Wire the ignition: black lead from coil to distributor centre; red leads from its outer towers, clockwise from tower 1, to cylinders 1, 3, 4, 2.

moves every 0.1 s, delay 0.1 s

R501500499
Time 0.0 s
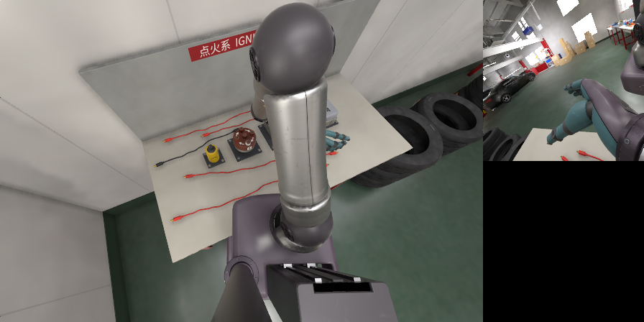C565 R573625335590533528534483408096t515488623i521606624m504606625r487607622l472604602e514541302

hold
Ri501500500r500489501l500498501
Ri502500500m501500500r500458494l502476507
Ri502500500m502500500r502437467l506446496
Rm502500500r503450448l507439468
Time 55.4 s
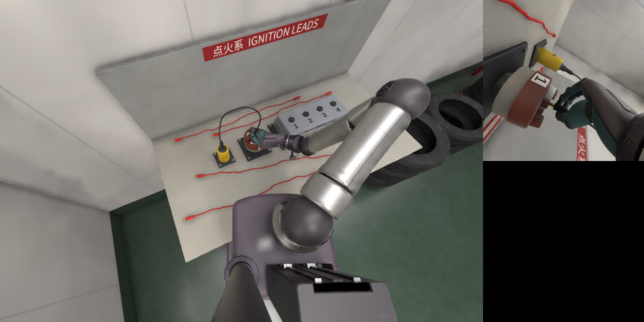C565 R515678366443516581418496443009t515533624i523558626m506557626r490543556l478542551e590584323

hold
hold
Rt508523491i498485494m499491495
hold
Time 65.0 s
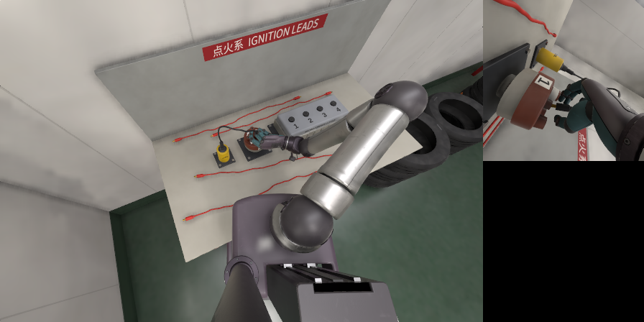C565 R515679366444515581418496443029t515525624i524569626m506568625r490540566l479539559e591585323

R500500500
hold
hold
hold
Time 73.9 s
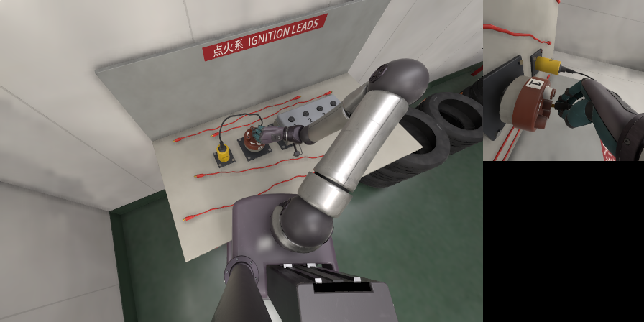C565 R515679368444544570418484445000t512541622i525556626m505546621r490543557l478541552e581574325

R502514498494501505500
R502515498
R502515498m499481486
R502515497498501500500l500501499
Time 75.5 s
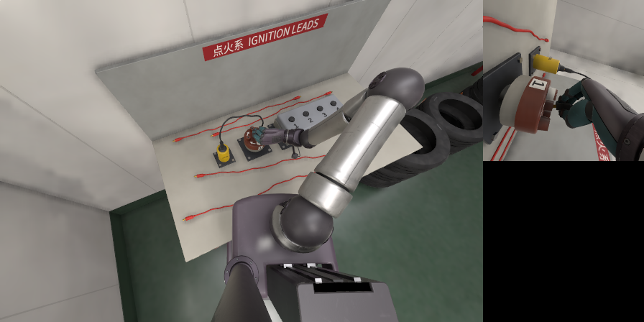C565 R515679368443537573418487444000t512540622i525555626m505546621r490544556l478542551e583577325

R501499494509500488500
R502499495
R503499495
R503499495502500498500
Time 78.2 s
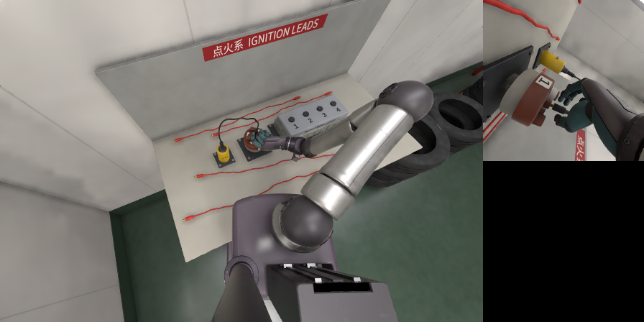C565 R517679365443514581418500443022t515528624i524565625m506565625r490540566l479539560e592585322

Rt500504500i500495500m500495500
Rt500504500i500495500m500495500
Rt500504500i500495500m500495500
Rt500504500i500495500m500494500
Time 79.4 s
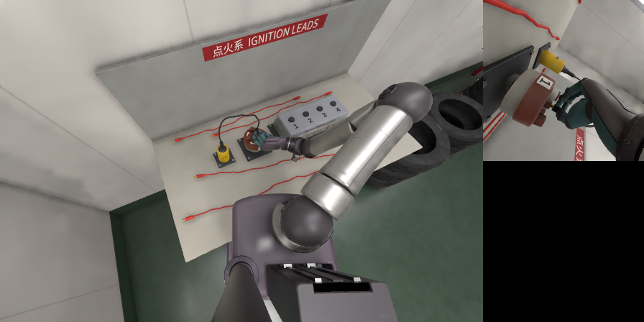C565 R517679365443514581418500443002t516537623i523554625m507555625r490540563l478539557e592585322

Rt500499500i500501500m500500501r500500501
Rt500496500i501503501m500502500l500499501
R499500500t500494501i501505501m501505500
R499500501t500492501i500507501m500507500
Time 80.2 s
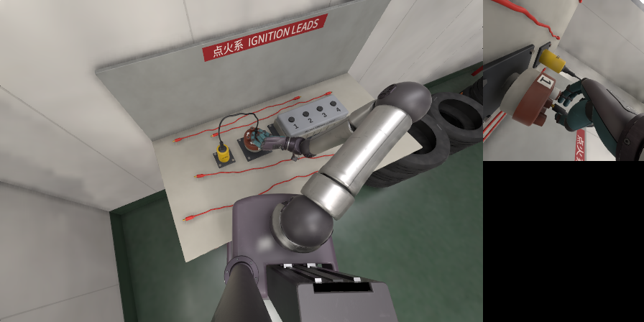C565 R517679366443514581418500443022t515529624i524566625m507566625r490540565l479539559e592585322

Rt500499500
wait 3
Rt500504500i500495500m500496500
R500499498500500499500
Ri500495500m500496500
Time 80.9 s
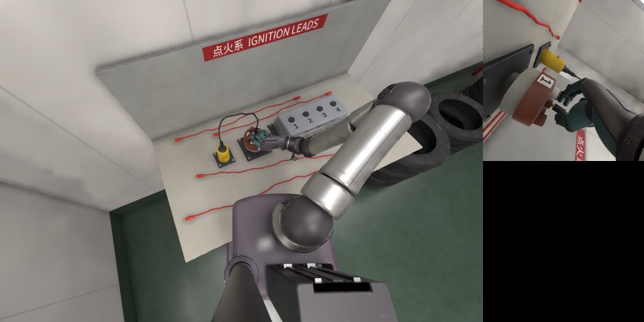C565 R516679366443514581418500443020t515530624i524564625m507564625r490540566l479539559e592585322

Rt500503500i500495500m500496500
R500499499i500495500m500496500
Rt499503500i500495500m500496500
Rt499499500m500496500
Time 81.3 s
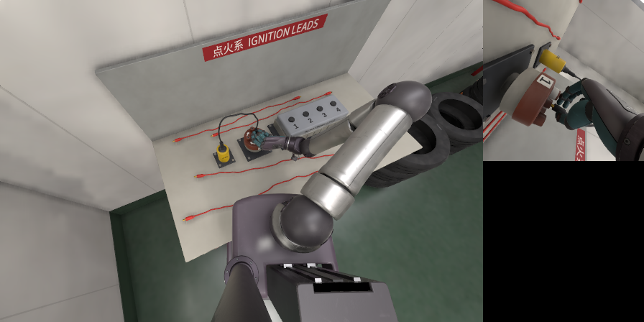C565 R516679365444514581418500443011t516533624i524558626m507559625r490540566l479539559e591585322

Ri499500499m500496500
Rt500501500i499498499m499500500
Rt501508498i499495499m499499499
Rt501509498r500500498l500500498
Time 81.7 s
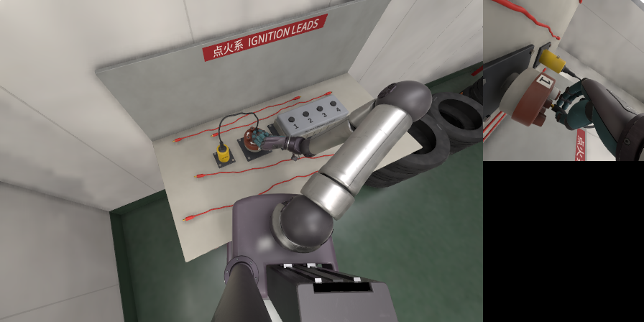C565 R516679365443514581418501443010t515532624i524557625m506557625r490540566l479539559e591585322

Rm500497499r500500497
Rt500506499i499495498l500500498
Rt500505499r500501498l500501498
Rt500504499i499496499m500498499
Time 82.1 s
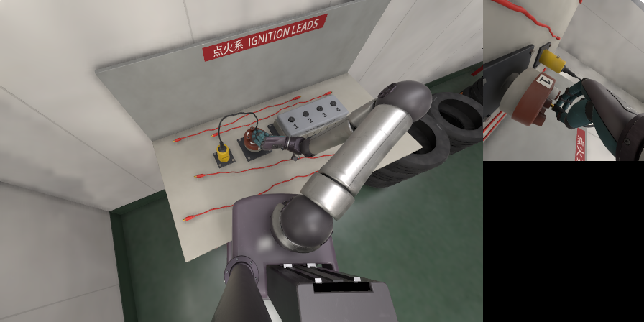C565 R517679365443514581418500443007t515534624i524556626m506556625r490540563l479539557e591585322

Rt500501500i500499500m500499500r500500501l500500501
R500499499t500499500i500501500m500501500
R499499500t500497500i500503500m500504500
R499499501t500495500i500505500m500506500
R498500502t500492500i500511499m500508500r500500501l500500501
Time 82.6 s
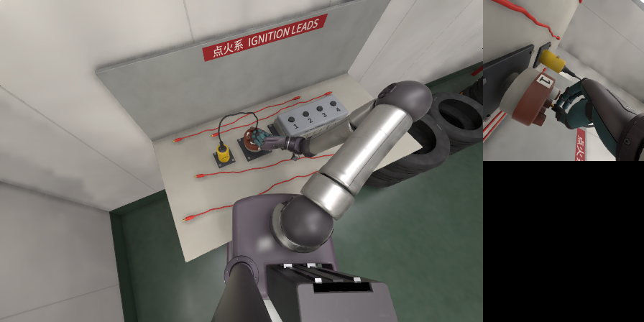C565 R516679366444514581418501443013t515531624i524560626m506560625r490540564l478539557e591585322

R498500502t500495500i500509499r500500502
Rt500498500i500504500l500500501
Rl501500501
Rm500501500
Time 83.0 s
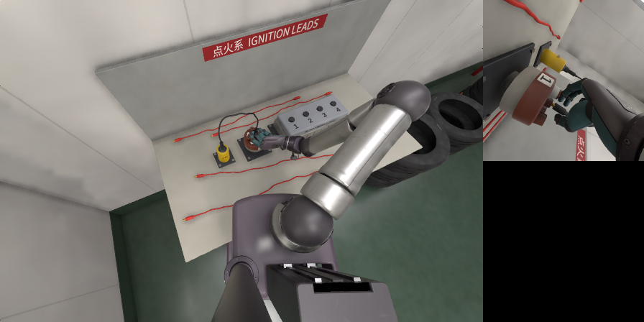C565 R516679366443514581418501443025t515527624i524567626m506566625r490540565l479539559e591585323

hold
Rl500500501
hold
Rt500505500i500494500m500496500
hold
R499499499500500501500i500493499m500496500
Rt500504500i500493499m500496500
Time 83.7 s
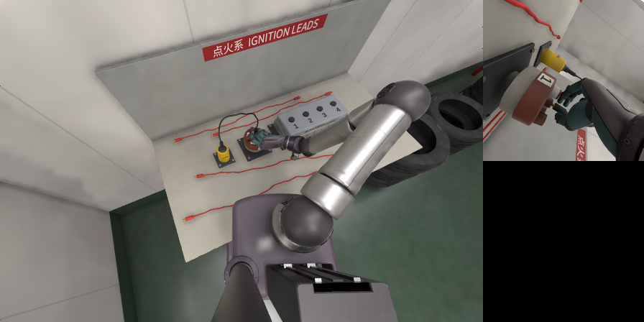C565 R516679366444514581418501443016t515531624i524562626m506563625r490540566l479539560e591585323

Rt500504500m500496500
Rt500499500i499500500m500495500
R500500499m500495500
Rt500505498i499497499m500499499
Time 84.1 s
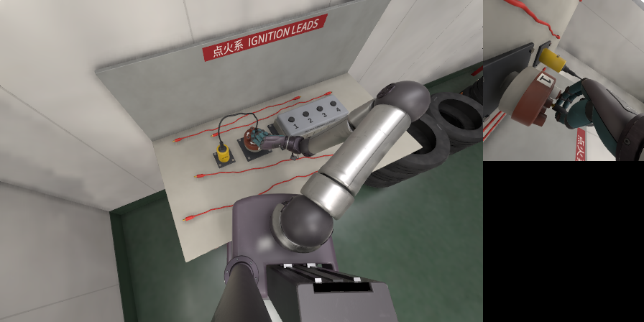C565 R516679366443514581418500443013t516531625i524559626m506559625r490540566l479539560e591585323

Rt500514496i499494498m500498498r500500499l500500498
Rt501519494i499491497m500496497r500500497
R500499499t502519494i498491497m500493497l501500497
Rt502517495i498490497r500500497
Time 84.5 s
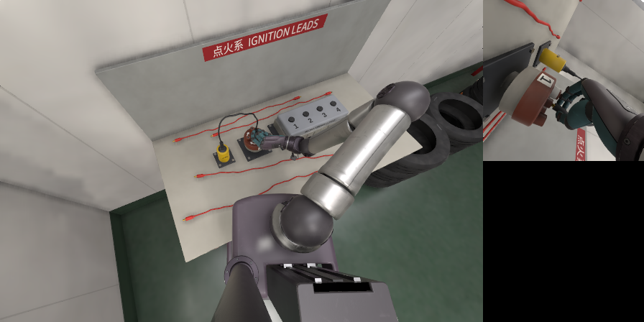C565 R516679366443514581418500443010t515534624i524559625m506559625r490540564l478539558e591585323

Rr500500497l501501497
Rr500500497
Rr500500497l500500498
R500500499499500500500t503522492i498487495m499489495r500500497l500500498
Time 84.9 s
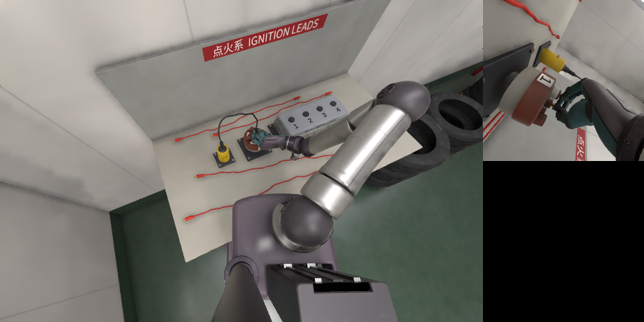C565 R516679366443514581418500443010t515534624i524559626m507559625r490540560l479540555e591585323

R500501500495500502500t506539480i496478490m498481490r499501498
R501502502490500504500t509552462i494470483m498473482l500501498
R501504502487500505500t509553462i494470483r500501499
R501506503486500506500t510553461i493469483m496472482r500501499
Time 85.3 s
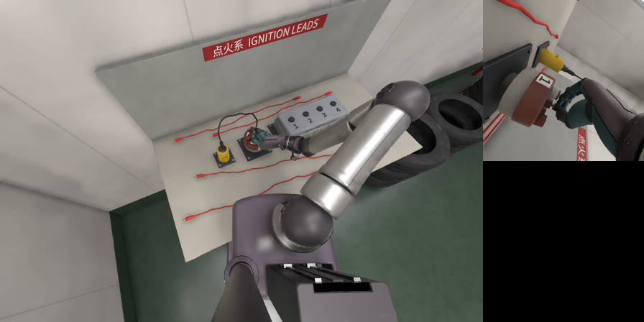C565 R516679367443517580418495443007t514536624i524557625m507558625r490541558l478541553e590585324

R501508502487501507500r500501499l500501499
R501510502488501507500r500501499
R502512501490501507500
R502512501492501507500
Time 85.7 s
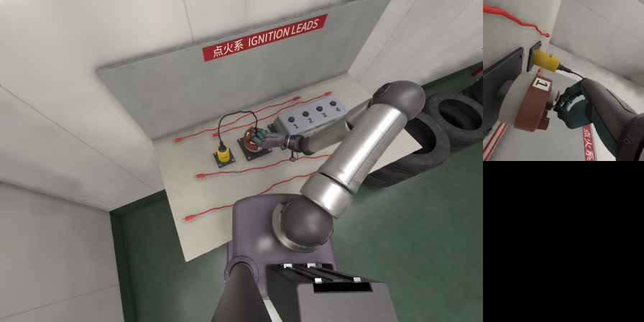C565 R516680367442523578419481445006t511536623i524556625m506559625r490542557l478542551e590588325

R501512501494501505500
R501513502t515552461r499501499
hold
R502511503498501500500
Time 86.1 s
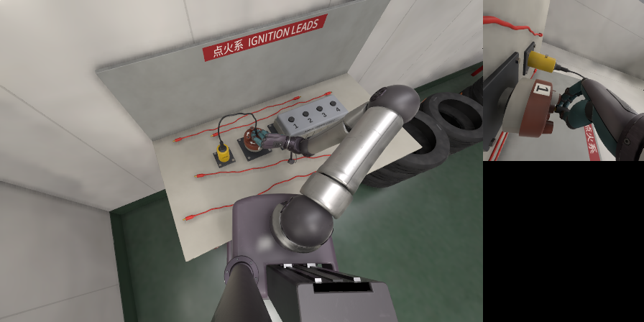C565 R516681367440523577420473446004t506538622i524554625m506561626r490543556l478542551e591591326

R502511503500501502500t518549463i494473484
R503511503501502505500
R503511502504502506500
R503510502505502506500
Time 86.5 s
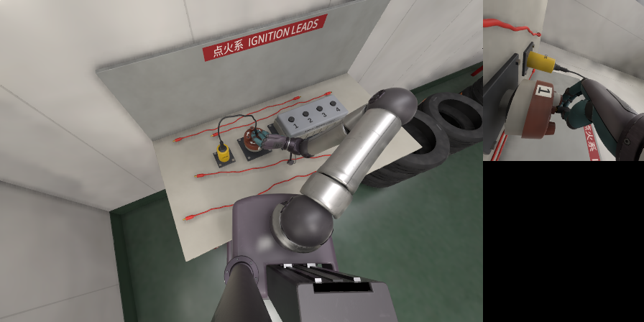C565 R516682367439519577422469446003t505540621i523554625m506562626r489543556l478542551e593595326

R503510502507501502500
R503509502507501498500t519547466
R502508502506501494500
R501507503504501491500
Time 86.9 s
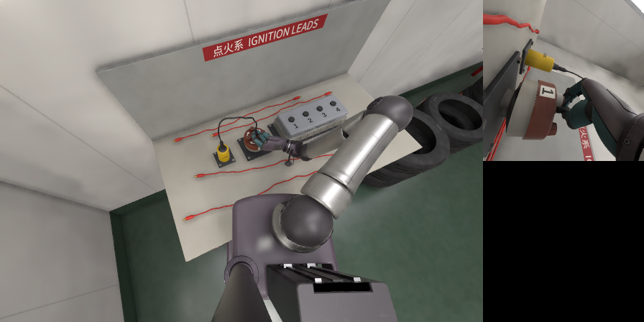C565 R516682366439511578423470444001t504542620i523554625m506562627r489543556l478542551e594599326

R500501505504501488500t519542469i494474485m498468480
R499497505505501485500
R498494505508501483500e493471496
R498493504510501483500e494472494
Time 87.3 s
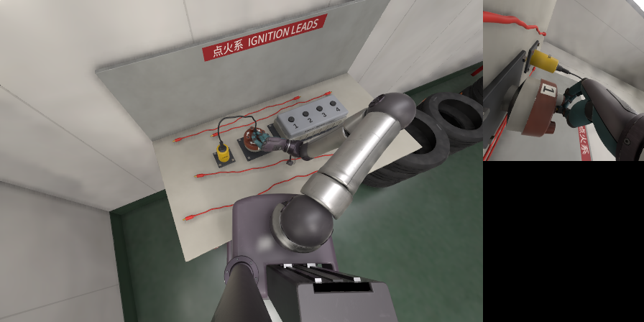C565 R516682366441514579420481443000t506544620i524553624m507560626r489543556l478542551e592592325

R498493504509500487500t515541472i494476487m498473484
R498493504t513538476i494478489m498475485
Rt512534480i495480490m498478487r500500501
Rt510530483i496482491m498480488l501499501
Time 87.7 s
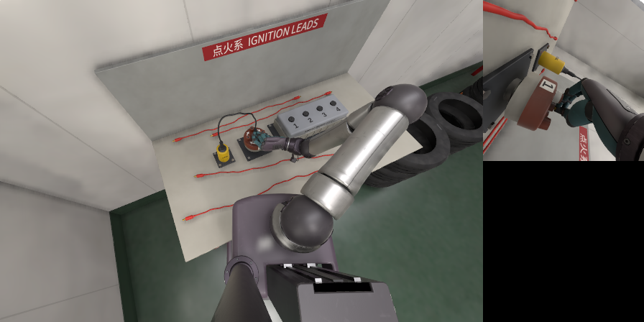C565 R517681365443516580418495443000t510544621i524553625m506557626r489543556l478542551e592587323

R497496505t509525488i497485493m499483491r500499502
Rt506514493i499489495m498488493r500499502l501499502
Rt504508496i499493497m497490495r500499502
Rt503504499i498497499m497492496r500500502l500500502
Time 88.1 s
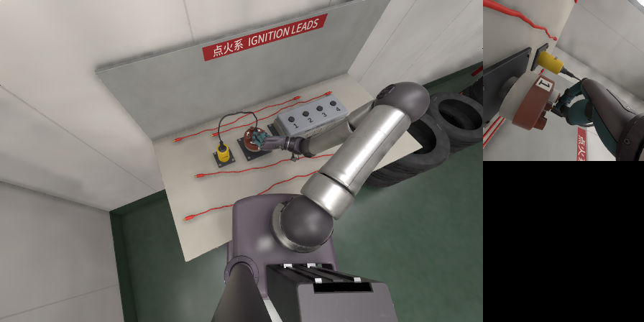C565 R516679365442515580419496442000t514550619i524549624m507556625r490542558l479541553e591586324

Rt503501500i499498499m500494497r500500502
R499500502t503495502i500502500m500499498l500500502
R499499499500500500500t502484504i501511501m500506499r500498503
R498499498t502476505i501516501m500511500r500498504l501498504
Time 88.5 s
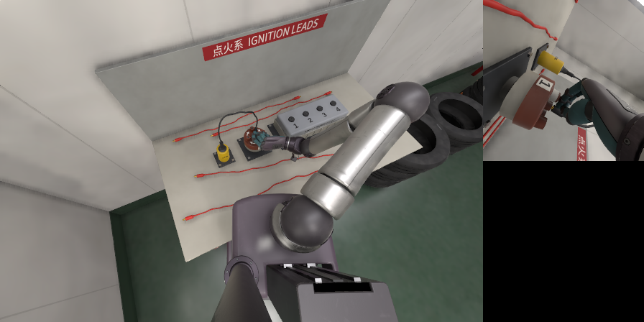C565 R516679365442515580419496442000t513550619i524552624m506557625r490542561l478541555e591586323

R499499498t502474505i501514501m500510501
R500500500500500500500t502473505i500508501r500500502
R502500502t502472505r500500502l500500502
R503500505501501499500t502471505i499501500
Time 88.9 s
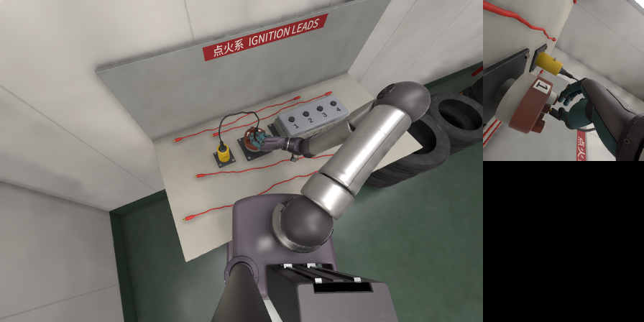C565 R515679364441515580419496441013t514540620i524568626m506568625r490540565l479539559e592585323

R503500508501501498500t502469505
R503500511502502497500t502467505r500501500
R502500512502502497500t502464505
R503500512t502462504
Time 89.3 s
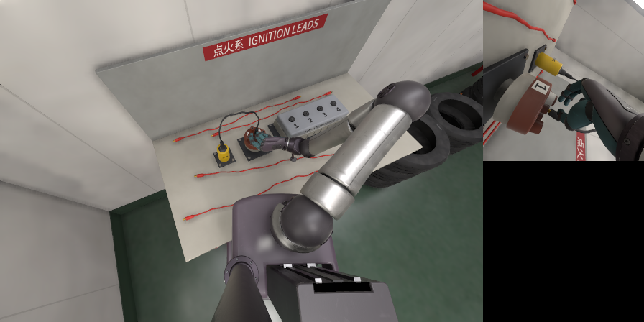C565 R515678364442515580419497441015t516538620i524568625m506568626r490540566l478539560e591585324

Rt502460504
Rt501459504
Rt500457503
Rt500456503
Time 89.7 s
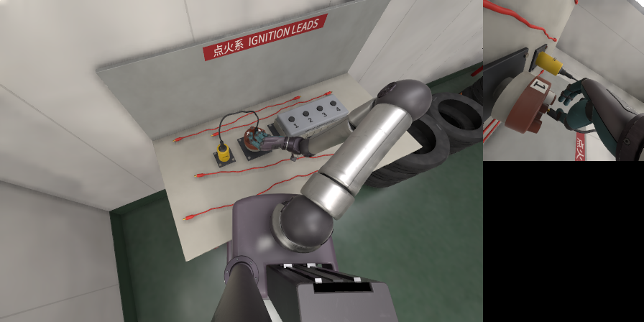C565 R515678365442515580419498442016t518537621i524568625m506568626r490540566l478539560e591584324

Rt500456503
R505503513t498473505i500495500m500495500
R507504519501502498500t498485504
R509505525502503497500t497490504i500495500m500494500
R508505523t498489505i500495500m500494500
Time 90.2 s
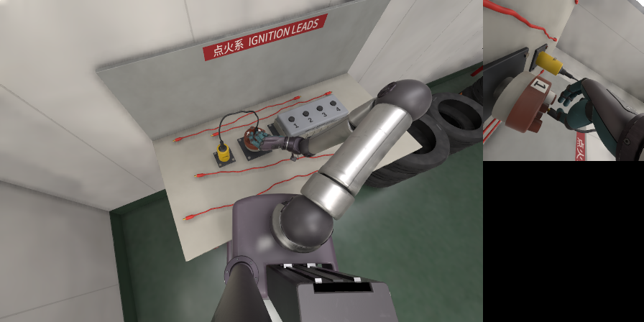C565 R516678366443516580418499442006t517543618i524564625m506564626r490540566l478539560e591584324

Rt498485507i500495500m500494500
Rt499481509i500495500m500494500
Rt499481509i500499499m500499499
Rt499482509
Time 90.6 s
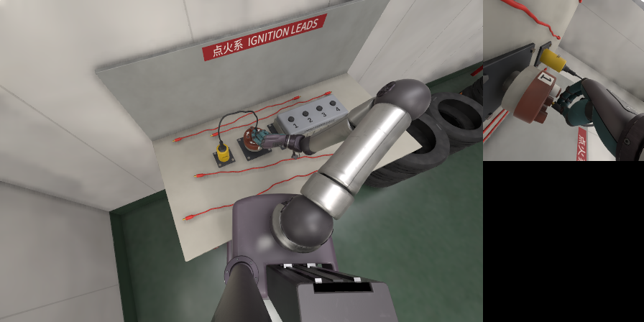C565 R517678368443516581418500443000t516553615i524561626m506560627r490540566l478539560e590584324

Rt499483509
hold
Rt499483509i500499500
Rt499483509m500497499
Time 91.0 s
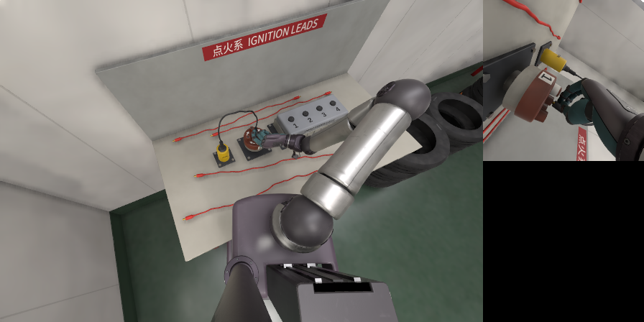C565 R517679368443516581418501443000t516557616i524565626m506563626r490540566l478539560e590584324

Rt499483509m500497499
Rt499483509m500497499
Rt499484508
Rt499471508i499499499m500501498
R501502512t499460508i499501499m500503498
R505502512t500454508
